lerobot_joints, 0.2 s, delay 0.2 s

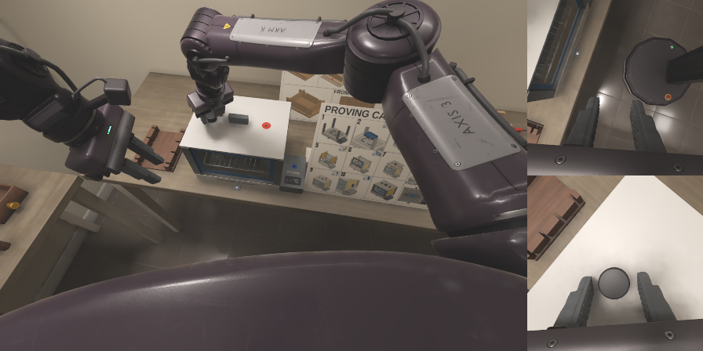R joints 98 -4 -107 60 -62 3 -53, 613 103 212, 31 17 -94, 50 -87 0, 46. L joints 135 71 -112 134 -74 33 -110, 352 180 342, 0 -36 -93, -100 0 0, 32. Torso joints 892. Base. Head -6 60. Camera 123 -4 686, 49 -5 -87, -10 -100 0
{"right_j1.pos": 97.9, "right_j2.pos": -4.1, "right_j3.pos": -107.0, "right_j4.pos": 60.1, "right_j5.pos": -61.7, "right_j6.pos": 2.9, "right_j7.pos": -52.7, "right_grip.pos": 41, "left_j1.pos": 134.7, "left_j2.pos": 70.9, "left_j3.pos": -112.3, "left_j4.pos": 134.1, "left_j5.pos": -73.7, "left_j6.pos": 33.2, "left_j7.pos": -110.4, "left_grip.pos": 29, "t1.pos": 892.5, "forward.pos": 0.0, "left.pos": 0.0, "turn_left.pos": 0.0, "pan.pos": -5.7, "tilt.pos": 60.1}

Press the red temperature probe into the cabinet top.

{"right_j1.pos": 103.0, "right_j2.pos": 1.9, "right_j3.pos": -104.2, "right_j4.pos": 69.6, "right_j5.pos": -65.4, "right_j6.pos": 3.5, "right_j7.pos": -49.8, "right_grip.pos": 41, "left_j1.pos": 133.2, "left_j2.pos": 67.4, "left_j3.pos": -112.0, "left_j4.pos": 132.1, "left_j5.pos": -71.4, "left_j6.pos": 32.5, "left_j7.pos": -108.8, "left_grip.pos": 29, "t1.pos": 892.8, "forward.pos": -0.1, "left.pos": 0.0, "turn_left.pos": 0.0, "pan.pos": -5.7, "tilt.pos": 60.1}
